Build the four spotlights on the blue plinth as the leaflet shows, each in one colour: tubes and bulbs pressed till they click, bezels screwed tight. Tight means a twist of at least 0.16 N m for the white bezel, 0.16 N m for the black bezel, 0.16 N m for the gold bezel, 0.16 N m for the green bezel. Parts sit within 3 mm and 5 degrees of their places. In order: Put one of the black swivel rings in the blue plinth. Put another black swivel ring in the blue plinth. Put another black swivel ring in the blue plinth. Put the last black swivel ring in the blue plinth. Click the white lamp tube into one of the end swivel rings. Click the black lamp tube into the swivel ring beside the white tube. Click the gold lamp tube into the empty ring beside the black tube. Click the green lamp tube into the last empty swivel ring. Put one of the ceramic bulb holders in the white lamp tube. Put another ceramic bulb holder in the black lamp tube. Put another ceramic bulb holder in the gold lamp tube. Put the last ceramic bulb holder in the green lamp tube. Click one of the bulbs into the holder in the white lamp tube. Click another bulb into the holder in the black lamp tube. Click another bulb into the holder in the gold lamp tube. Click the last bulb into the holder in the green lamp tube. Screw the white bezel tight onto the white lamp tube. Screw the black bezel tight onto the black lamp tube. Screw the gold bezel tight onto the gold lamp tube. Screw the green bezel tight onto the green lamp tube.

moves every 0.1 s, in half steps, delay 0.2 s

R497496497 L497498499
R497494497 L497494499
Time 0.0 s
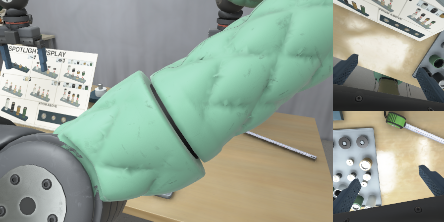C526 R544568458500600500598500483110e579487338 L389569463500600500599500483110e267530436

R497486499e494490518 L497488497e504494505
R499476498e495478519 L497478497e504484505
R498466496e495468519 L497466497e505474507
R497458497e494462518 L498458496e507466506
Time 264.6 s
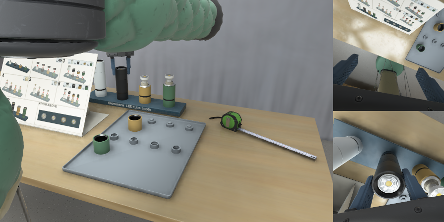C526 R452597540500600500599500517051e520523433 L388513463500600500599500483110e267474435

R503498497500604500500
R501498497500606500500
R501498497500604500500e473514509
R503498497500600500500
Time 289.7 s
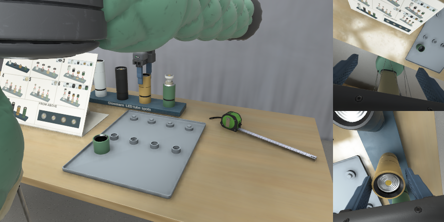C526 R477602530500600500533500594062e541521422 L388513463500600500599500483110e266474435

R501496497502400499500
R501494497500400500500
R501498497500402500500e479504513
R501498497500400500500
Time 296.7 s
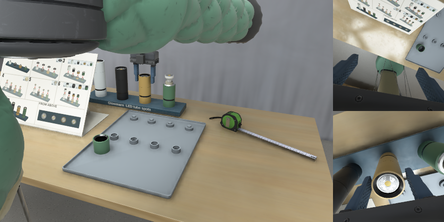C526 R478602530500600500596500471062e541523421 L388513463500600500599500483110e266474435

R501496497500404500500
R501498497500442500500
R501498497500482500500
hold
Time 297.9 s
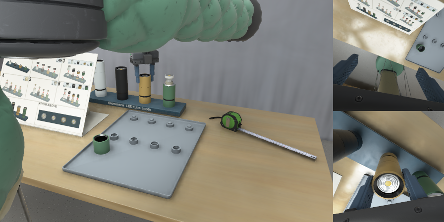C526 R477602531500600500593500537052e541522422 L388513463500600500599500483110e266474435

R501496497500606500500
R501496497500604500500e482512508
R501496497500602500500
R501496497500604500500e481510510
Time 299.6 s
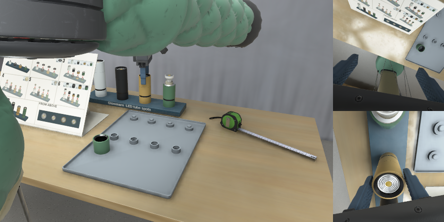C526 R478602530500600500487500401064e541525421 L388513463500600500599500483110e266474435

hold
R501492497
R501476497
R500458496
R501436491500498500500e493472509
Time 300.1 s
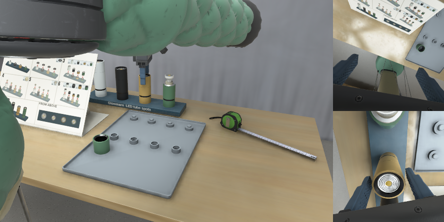C526 R477601530500600500487500401064e541525421 L388513463500600500599500483110e266474435

R497422482500490500500
R488430451500470500500
R475452415500448500503
R468480394500432500500e537494474
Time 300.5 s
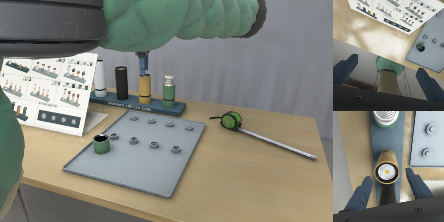C526 R477589529500600500490500401064e544518421 L388513463500600500599500483110e266474435

R462504381500422500500e539504468
R461524378498420501500e531516471
R462534379498422501500e528518473
R462538379498422501500
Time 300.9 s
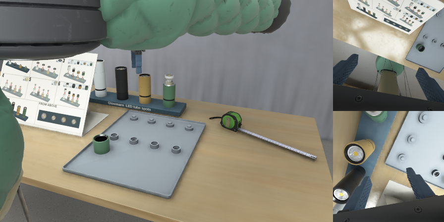C526 R470584508500600501537501407067e555516413 L388513463500600500599500483110e266474435

R461540378498422501500
R461536382498424501500e513522484
R460536380498422501500e510516487
R462536379500422500500e505514491
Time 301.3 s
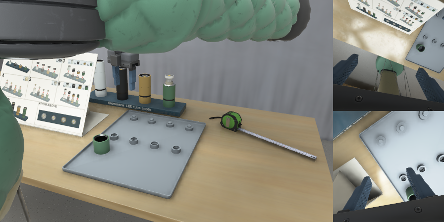C526 R461592481500600501583501444067e562519405 L388513463500600500599500483110e266474435

R462540379500424500500
R465544393498432501500
R470548409497442499500
R480546439499460498500e490520507
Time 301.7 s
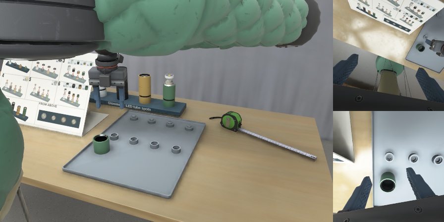C526 R453601455500600501600500501067e565522402 L388513463500600500599500483110e266474435

R491536469500480500500
R496520484
R499504494498498501500
hold
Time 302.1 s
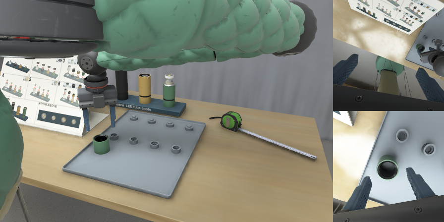C526 R448610442500600501595500532067e564526402 L388513463500600500599500483110e267474435

hold
R501514497
R501532497
R501546497
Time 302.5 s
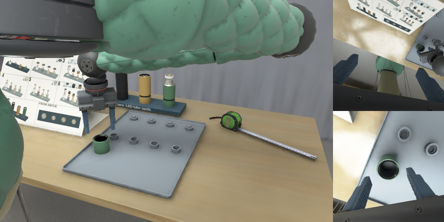C526 R448611441500600500595500533067e564526402 L388513463500600500599500483110e266474435

R499550498
R502538499
R501524497502500499474
R501510497
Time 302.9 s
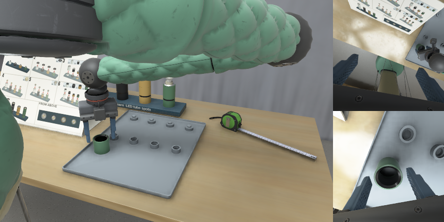C526 R448621441500600499595500533067e562532402 L388513463500600500599500483110e266474435

hold
hold
hold
hold
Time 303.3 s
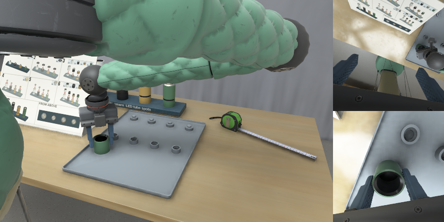C526 R448625441500600500595500533051e562534401 L388513463500600500599500483110e266474435

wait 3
R501494497
R501492497
R503486501501498502500e498488505
R503480503501494502500
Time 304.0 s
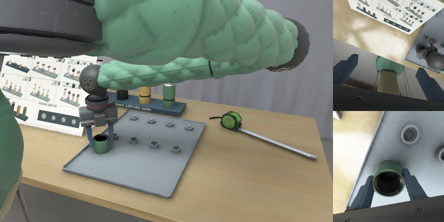C526 R448624441500600500595500533051e562534401 L388513463500600500599500483110e266474435

R508470508500488500500
R512462512500484500500
R518454521500476500500
R522452526500468500500
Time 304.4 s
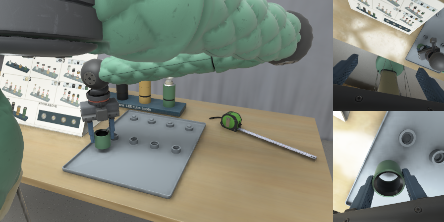C526 R449619443500600500592500539051e563530402 L388513463500600500599500483110e266474435

R525454533500462500500
R530452539500456500500
R535452546500450500500e505458502
R537452552500444500500e505458502
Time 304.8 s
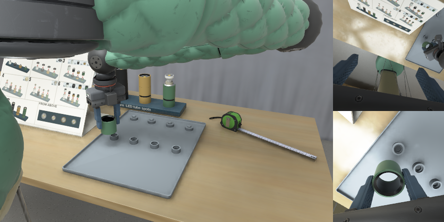C526 R454610450499600500579500561051e565523401 L388513463500600500599500483110e266474435

R543456560502434499500e500464504
R551456569502424499500e503466501
R554458575502420499500e498470505
R554462575502418499500e493476509
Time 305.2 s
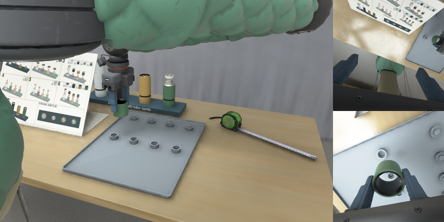C526 R463600463499600500542500591051e568513400 L388513463500600500599500483110e266474435

R556462574501416497500e491484510
R556460574502416499500e491480510
R556462574500416500500
R553462573502418499500
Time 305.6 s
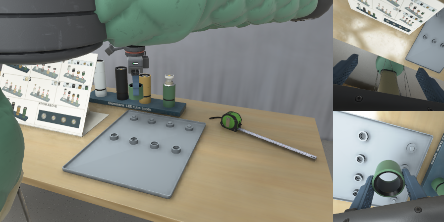C526 R475592480500600500480500598051e569506400 L389513463500600500599500483110e266474435

R554460575502416499500
R554462575502416499500e478492525
R554464575502418499500e473492529
R554464575502416499500e471498530
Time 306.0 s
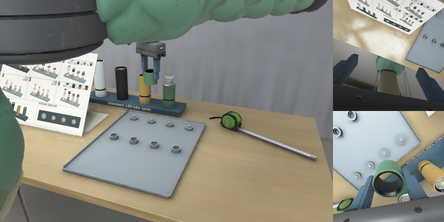C526 R487584497500600500426500567051e568503401 L389513463500600500599500483110e266474435

R552476571502418499500e469504530
R550490570502422499500e464512537
R540508557502436499500e462520538
R527524532502460499500
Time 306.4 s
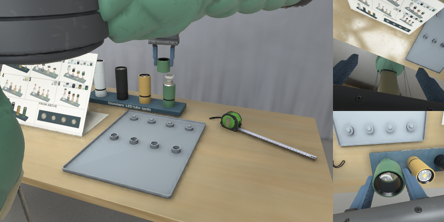C526 R499578514499600500401499511051e564500405 L389513463500600500599500483110e266474435

R513524514502478499500
R504512505
R501500497
hold
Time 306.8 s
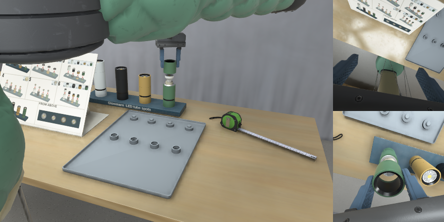C526 R504583521500600500401500483051e560503408 L389513463500600500599500483110e266474435

hold
hold
R499498498
R497498499
hold
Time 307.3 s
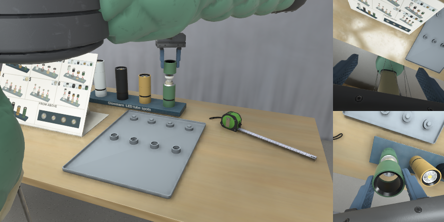C526 R504583521500600501401500483051e560503408 L389513463500600500599500483110e266474435

hold
hold
R501508497
R501518497
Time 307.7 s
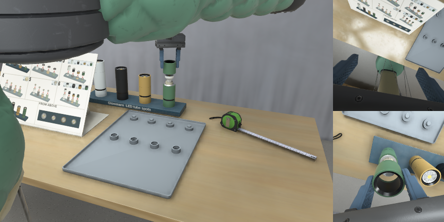C526 R503583521500600500401500483051e560503409 L389513463500600500599500483110e266474435

R501528497
R501532497
R499532498
R499526498e479520518
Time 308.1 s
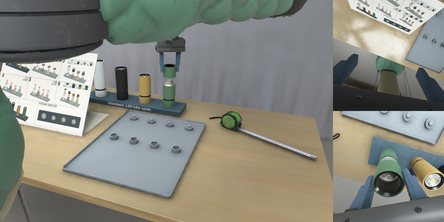C526 R503589521500600500401500483051e560506409 L389513463500600500599500483110e266474435

R501520497e478516520
R501514497
R498510496
R499506498500506500500
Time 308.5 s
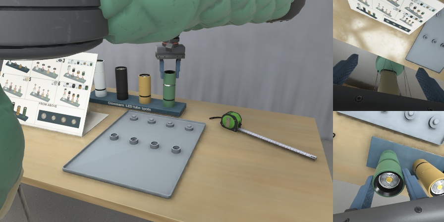C526 R504595521500600500401500484051e559508410 L389513463500600500599500483110e266473435

R499506498500544500500
R499506498500584500500e481512517
R501506497500604500500
R501506497500608500500e483512516
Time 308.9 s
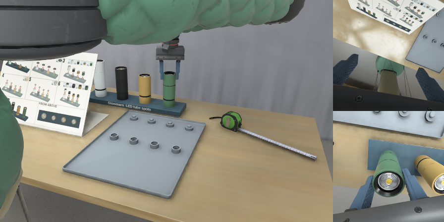C526 R503595521500600500400500506051e558509410 L388513462500600500599500483110e266474435

R501506497500606500500
R499506498500604500500e485512511
R499506498501606502500
R499506498501606502500e483510516
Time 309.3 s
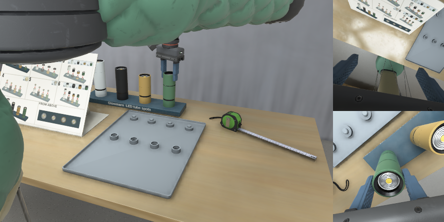C526 R504595521500600500435500576051e558509410 L388513463500600500599500483110e266474435

R499506498500606500500
R499506498501606502500e486514513
R499506498501608502500
R499506498500608500500e484514513
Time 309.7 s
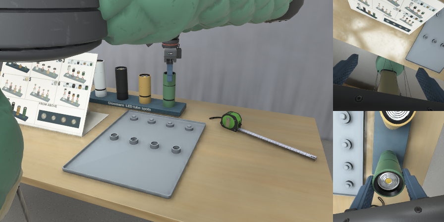C526 R504595521500600500509500600051e558509410 L388513463500600500599500483110e266474435

R499506498501606502500e483508516
R499506498501608502500
R499506498501606502500e486514513
R499506498501606502500
